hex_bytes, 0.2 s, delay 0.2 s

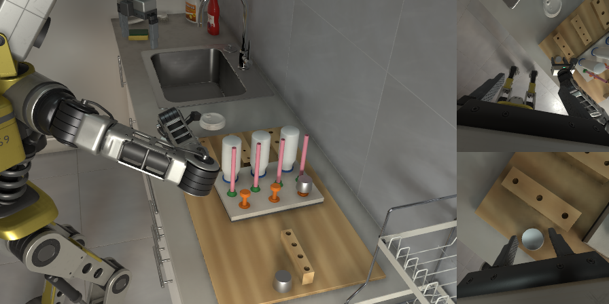R -104 914 1223, 18 92 36, 90 0 -43, 62. L -238 553 1311, 0 100 0, 77 0 -64, 110. Base. Camera 949, 1 58 81, 100 -2 0

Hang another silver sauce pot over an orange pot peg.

800800800800800800A2C800800800800800800000800800800
